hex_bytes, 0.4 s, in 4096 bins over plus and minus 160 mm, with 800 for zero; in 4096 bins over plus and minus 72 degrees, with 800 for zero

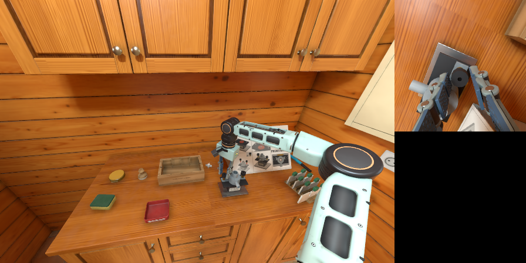R 147 535 517, 0 100 0, -74 0 68, 33. Base. Camera 662, 0 48 88, 100 0 0

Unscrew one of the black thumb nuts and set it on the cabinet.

7FE7FA8087FC804D3EC2B800800800
